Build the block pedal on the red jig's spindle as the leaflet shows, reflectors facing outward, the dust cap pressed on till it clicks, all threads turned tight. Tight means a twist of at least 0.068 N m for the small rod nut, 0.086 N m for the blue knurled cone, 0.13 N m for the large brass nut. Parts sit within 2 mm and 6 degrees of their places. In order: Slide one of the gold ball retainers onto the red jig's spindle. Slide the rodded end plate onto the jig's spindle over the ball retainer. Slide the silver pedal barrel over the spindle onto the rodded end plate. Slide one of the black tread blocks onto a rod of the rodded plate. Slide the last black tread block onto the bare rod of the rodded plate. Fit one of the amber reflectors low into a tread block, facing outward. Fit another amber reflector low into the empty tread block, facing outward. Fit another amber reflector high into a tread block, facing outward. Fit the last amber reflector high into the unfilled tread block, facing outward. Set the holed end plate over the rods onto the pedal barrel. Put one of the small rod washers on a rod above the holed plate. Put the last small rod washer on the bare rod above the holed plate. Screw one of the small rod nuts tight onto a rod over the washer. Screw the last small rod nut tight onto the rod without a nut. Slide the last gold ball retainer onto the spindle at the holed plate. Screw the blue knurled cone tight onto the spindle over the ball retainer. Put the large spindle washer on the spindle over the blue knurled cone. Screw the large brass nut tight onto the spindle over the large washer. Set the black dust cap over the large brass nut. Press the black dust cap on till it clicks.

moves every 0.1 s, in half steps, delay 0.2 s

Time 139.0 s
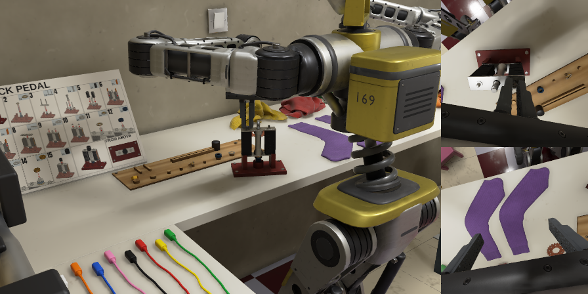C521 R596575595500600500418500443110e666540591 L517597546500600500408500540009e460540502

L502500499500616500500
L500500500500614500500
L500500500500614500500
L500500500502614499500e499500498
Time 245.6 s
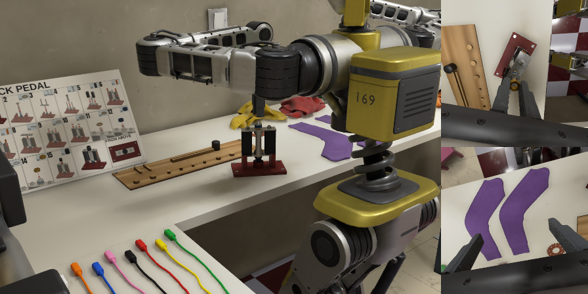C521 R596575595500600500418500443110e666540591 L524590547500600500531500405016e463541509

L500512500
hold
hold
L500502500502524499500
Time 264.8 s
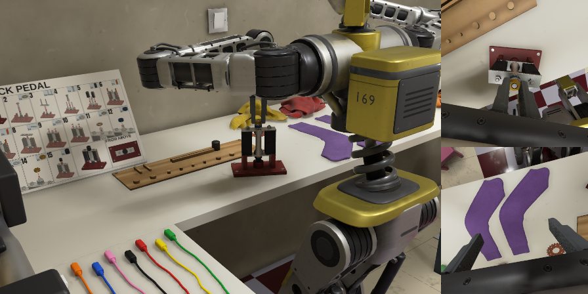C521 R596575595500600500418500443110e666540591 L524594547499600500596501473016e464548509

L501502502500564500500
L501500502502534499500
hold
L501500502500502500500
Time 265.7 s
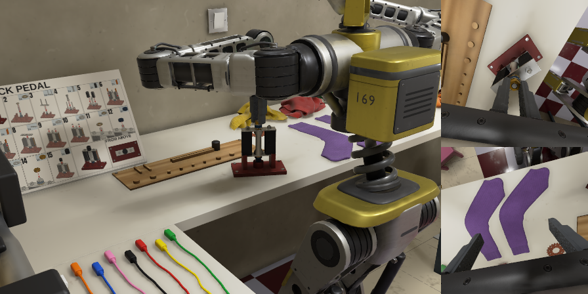C521 R596575595500600500418500443110e666540591 L524594547500600500571500430017e464548509

L500500500500416500500
L500500500500410500500e500494500
L500500500500414500500
L500500500500428500500
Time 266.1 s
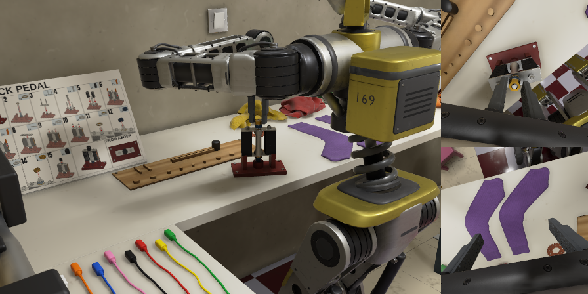C521 R596575595500600500418500443110e666540591 L524594547500600500597500476024e464548509

L500500500500448500476
L500500500500472500500
hold
hold
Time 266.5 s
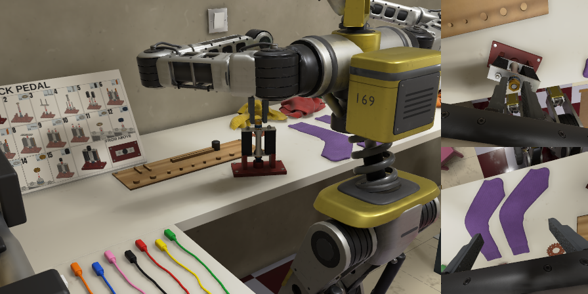C521 R596575595500600500418500443110e665540591 L524594547500600500597500524016e463547509

L500500500500506500500
L500500500500536500500
L500500500500570500500
L500500500500584500500
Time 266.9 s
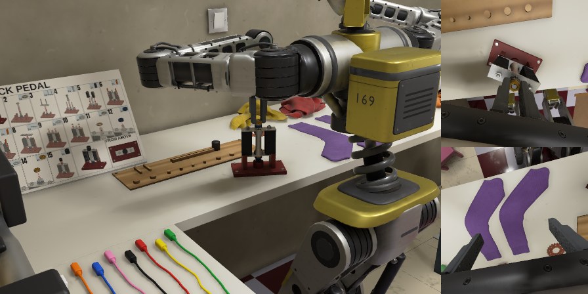C521 R596575595500600500418500443110e665540591 L524594547500600500598500520016e463548509

L500502500500580500500
L499502498500556500500
L499502498500530500500
L499500498500512500500
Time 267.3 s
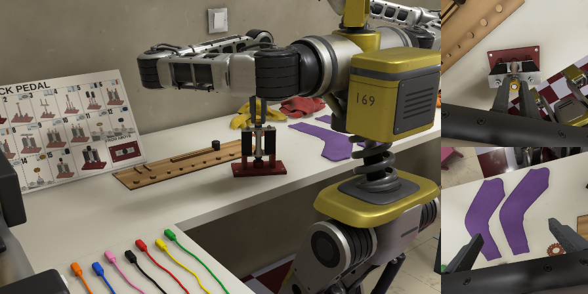C521 R596575595500600500418500443110e666540591 L524594547500600500593500463016e464548509

hold
hold
L499500498500528500500e497494497
L499500498500552500500
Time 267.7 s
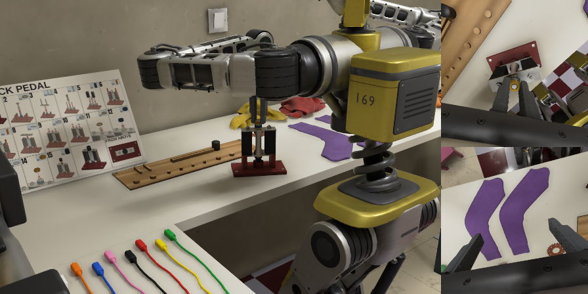C521 R596575595500600500418500443110e665540591 L524594547500600500589500455016e464548509

L499500498500546500500
L500500500500526500500
L498500501500512500500
hold
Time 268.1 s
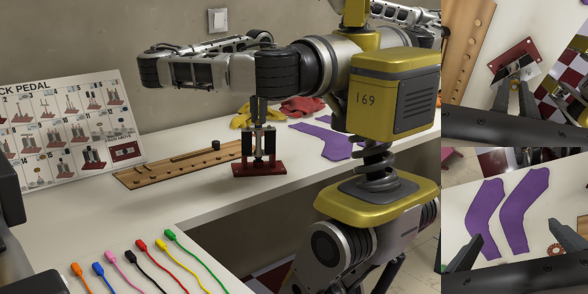C521 R596575595500600500418500443110e666540591 L524594547500600500572500431016e463548509

hold
L497500499500480500510
L498500501500456500508
L500500500500434500500
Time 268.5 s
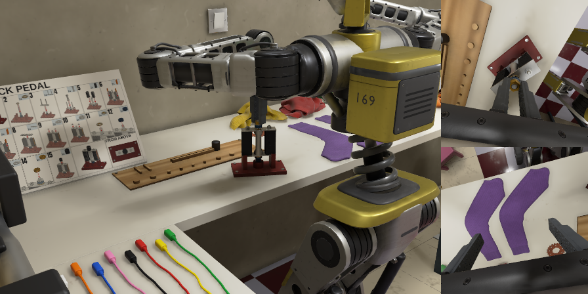C521 R596575595500600500418500443110e666540591 L524594547500600500571500430017e463548509

L502500499500418500500
L502500499500410500500
L500500500500412500500e500492500
L500500500500428500500
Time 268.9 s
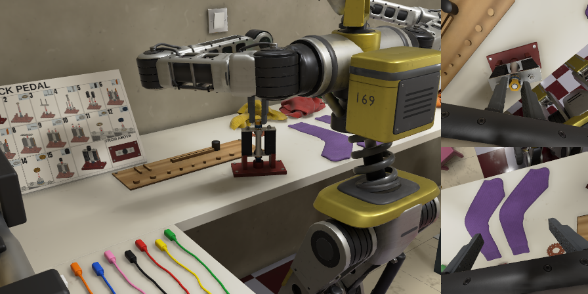C521 R596575595500600500418500443110e666540591 L524594547500600500597500476024e463548509

L500500500500448500476
L500500500500472500500
hold
L500500500
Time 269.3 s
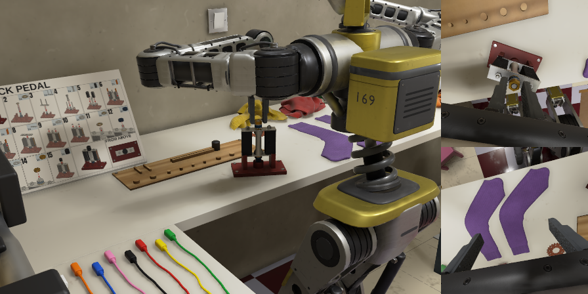C521 R596575595500600500418500443110e666540591 L524594547500600500597500524016e463547509

L500500500500504500500
L500500500500524500500
L500500500500544500500
L500500500500554500500
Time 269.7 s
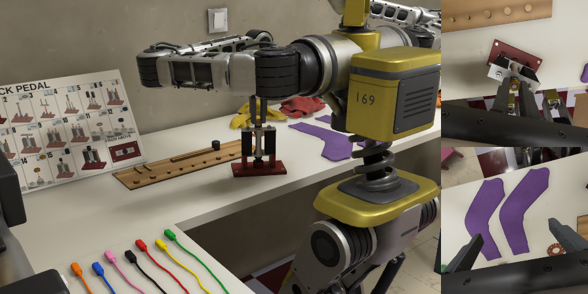C521 R596575595500600500418500443110e666540591 L524594547500600500598500522016e463547509

L500500500500552500500
L500500500500540500500
L500500500500524500500
L500500500500510500500
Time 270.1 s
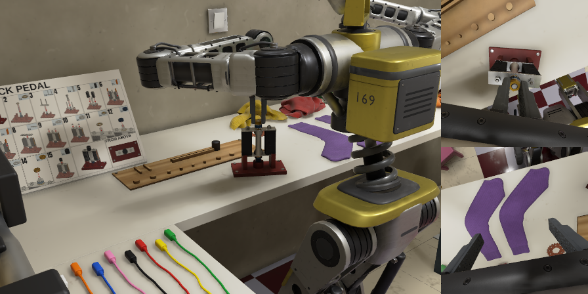C521 R596575595500600500418500443110e666540591 L524594547500600500599500484016e463548509

hold
L500500500500504500500
hold
hold
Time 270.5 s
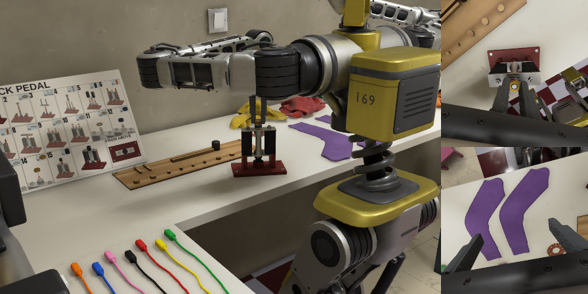C521 R596575595500600500418500443110e666540591 L524594547500600500598500478016e463548509

L500500500500502500510
L500500500500502500508
hold
hold
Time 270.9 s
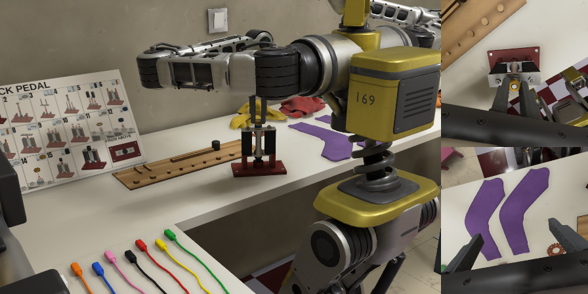C521 R596575595500600500418500443110e666540591 L524594547500600500597500477025e463548509

hold
hold
L500486500
L500474500
L500474500
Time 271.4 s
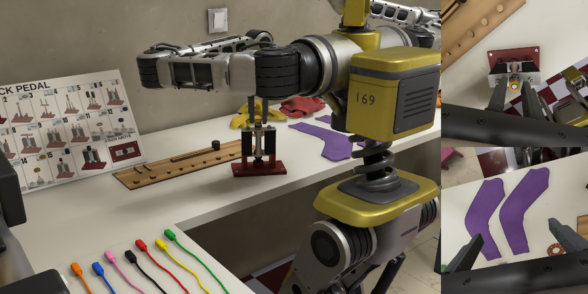C521 R596575595500600500418500443110e666540591 L524593547500600500597500477024e463547509

L499482503
L488486515500494500500
L477490530498488501516
L461506550500482500500
